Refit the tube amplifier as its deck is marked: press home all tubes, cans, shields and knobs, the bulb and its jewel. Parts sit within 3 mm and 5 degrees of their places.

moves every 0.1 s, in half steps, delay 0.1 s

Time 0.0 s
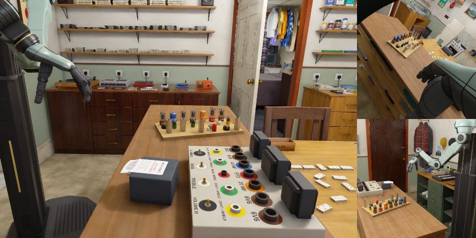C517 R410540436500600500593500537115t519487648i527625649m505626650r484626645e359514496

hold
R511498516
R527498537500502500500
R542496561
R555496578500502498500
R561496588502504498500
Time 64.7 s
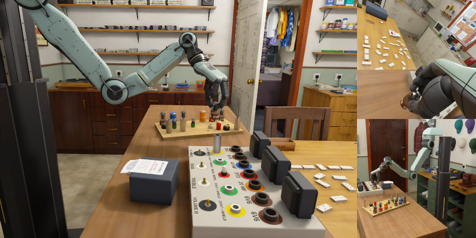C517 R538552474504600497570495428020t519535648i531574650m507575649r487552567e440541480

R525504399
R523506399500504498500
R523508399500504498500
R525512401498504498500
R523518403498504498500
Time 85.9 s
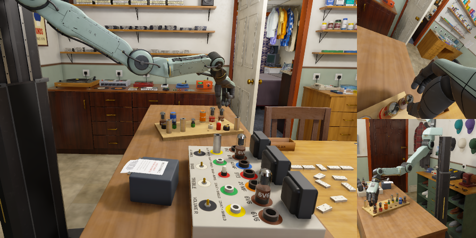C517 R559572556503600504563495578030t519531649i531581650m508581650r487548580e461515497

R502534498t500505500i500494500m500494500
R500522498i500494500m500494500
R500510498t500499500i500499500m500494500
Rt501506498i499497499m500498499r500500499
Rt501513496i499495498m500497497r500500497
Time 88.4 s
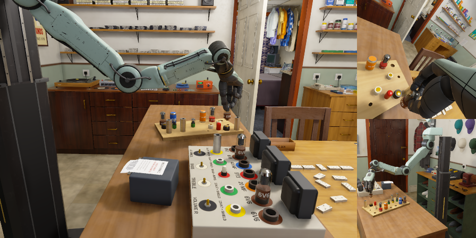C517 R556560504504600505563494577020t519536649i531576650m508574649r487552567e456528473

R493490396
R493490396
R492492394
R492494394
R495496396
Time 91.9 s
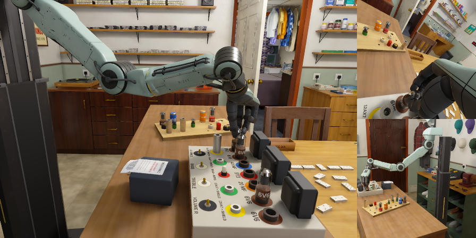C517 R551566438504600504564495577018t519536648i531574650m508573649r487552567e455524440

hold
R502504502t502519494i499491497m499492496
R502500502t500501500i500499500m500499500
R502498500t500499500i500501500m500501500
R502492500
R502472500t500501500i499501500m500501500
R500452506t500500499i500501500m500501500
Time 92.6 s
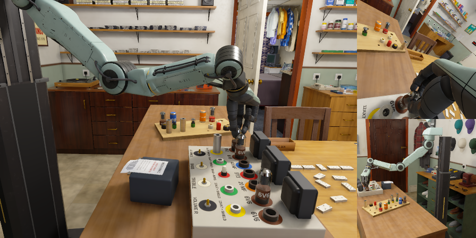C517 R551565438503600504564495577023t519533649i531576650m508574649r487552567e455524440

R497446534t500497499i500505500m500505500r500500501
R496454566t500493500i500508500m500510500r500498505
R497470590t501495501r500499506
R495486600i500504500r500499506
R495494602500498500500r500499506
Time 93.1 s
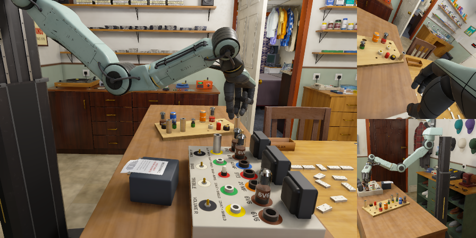C517 R551553454504600504564495577037t519528649i531584650m508583649r487551572e455525446

R495498602r500498505
R495498602r500498504
R495502602
R495504602502498500500r500500502
R495504602r500500501
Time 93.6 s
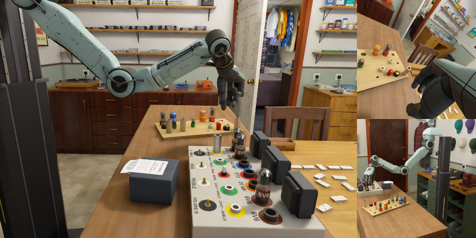C517 R549553482503600503563495577038t519528649i531585650m508584649r487548579e454530460

R495506602
R495508602500498500500m500501501
R495508602
R495510602
R495512602
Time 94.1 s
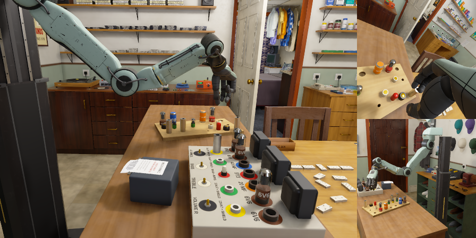C517 R548555511503600504562495578038t519528649i531585650m508585650r487548580e452532473

R495512600
R495516598502498500500
R495520598
R495522596
R495526590
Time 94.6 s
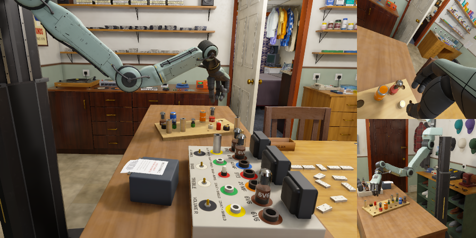C517 R547560539502600504562495579038t519528649i531585650m508585650r487548580e452530486

R496530568
R497530544
R499518518
R500506504
hold
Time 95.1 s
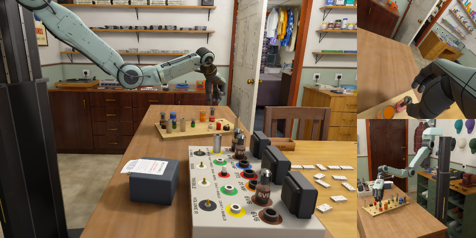C517 R546566553503600504562495579038t519528649i531585650m508585650r487548580e451528494

R500500498
R500500500
hold
R500512500t500504500i500496500m500495500
R502532498t500506500i500495500m500494500
R500542496i500495500m500494500
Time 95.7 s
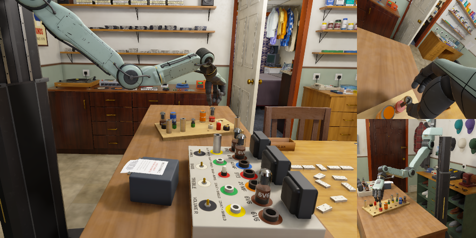C517 R546567553503600504562495579036t520528649i531584650m508584650r487548580e451529494

R500538498t500505500i500494500m500494500
R500528500t500505500i500494500m500494500
R500514500i500494500m500494500
R500506500t500501499i500498499m500498499
Rt500507498i499497499m500497498r500500499
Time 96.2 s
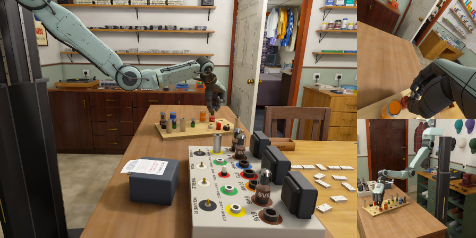C517 R546575552503600504562495579022t520534649i531576651m508575651r487548580e450530493

Rt501513496i499495498m500495497r500500496
Rt501516496i499493498m500494497
Rr500500496
Rm500494498r500500497
Rr500500497
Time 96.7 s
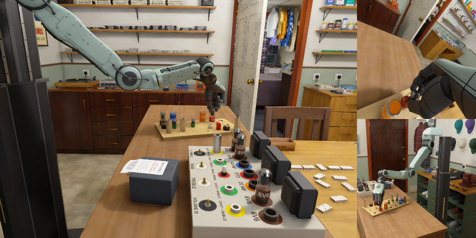C517 R547576552503600504562495579020t519536648i531575650m508574649r487548576e450530493

Rr500500497
R500500502t502514496r500501497
R500486500
R500462498r500501497
R499438480
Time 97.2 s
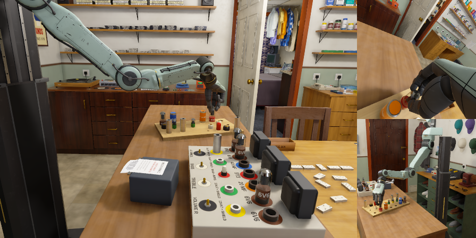C517 R546575552503600504562495579020t519536648i531576650m508574650r487549571e450530493

R500424452
R502428426500502500500r500502498
R503438410500504500500
R503450404
R503456400498504502500
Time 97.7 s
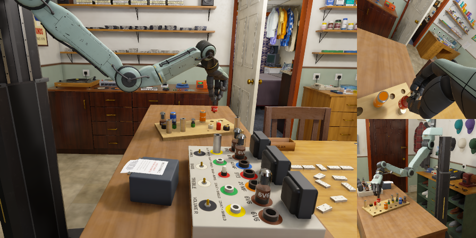C517 R547557538504600505563494577020t519536648i531576650m508574650r487551567e451531487

R503462398
R503468396500502502500
R502472392500504502500
R502474390
R504476392498502500500
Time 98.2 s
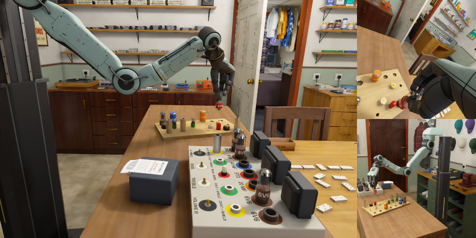C517 R547547510504600504566494575020t519536648i531576650m508574650r487552567e453531474

R504478394498504500500
R502480394
R502484392500504502500
R502486392
R502488392500502500500
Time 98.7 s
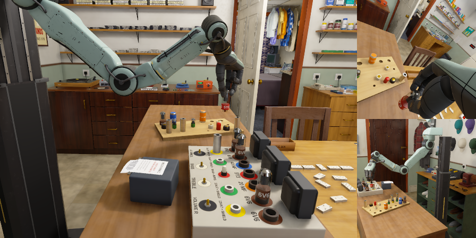C517 R548541480504600504568494573020t519536648i531576650m508574650r487552567e455528460

R502488394498504500500
R502492394498504500500
R502494394500504500500
R502496392
R502500392498504500500t503514497i498492498
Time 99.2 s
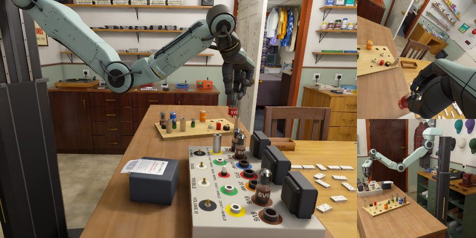C517 R549538450504600504570494571020t519536648i531576650m508574650r487552567e457523445

R502502392498504500500
R502506392498504500500
R502510394
R502518394500504500500
R503526396
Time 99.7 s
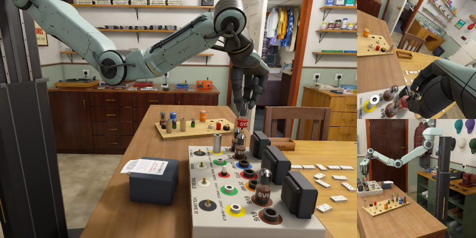C517 R550540420503600504572495569020t520536649i531576650m508574650r487552567e458514429

R503540406498504500500
R501558422498504498500
R500568448
R501562478
R502542498
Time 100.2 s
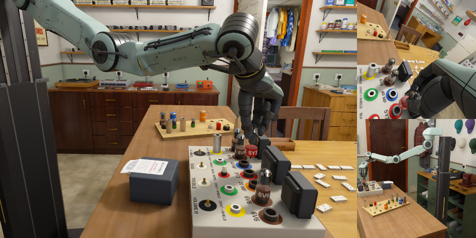C517 R550553397504600504574494567020t520536649i531576650m508574650r487552567e458504417

R502518504
R500504502498502500500
hold
hold
R498504500
